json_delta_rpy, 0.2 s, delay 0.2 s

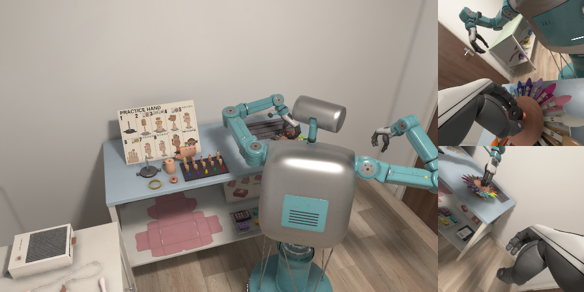R 399 -344 165, -1 0 -100, 86 51 -1, 40, tips 15 20 125, 24 75 125, 7 74 125. L 521 98 93, 1 1 -100, 22 98 2, 30, tips 15 -24 124, 24 -69 126, 6 -69 125. Base. Camera -1191 83 1221, 79 20 -58, 23 -97 -2

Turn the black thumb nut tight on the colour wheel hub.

{"left": {"position": {"x": 0.0, "y": -0.5, "z": -0.2}, "rotation": {"roll": 0.2, "pitch": -0.3, "yaw": 19.2}, "grip": 0.31}}
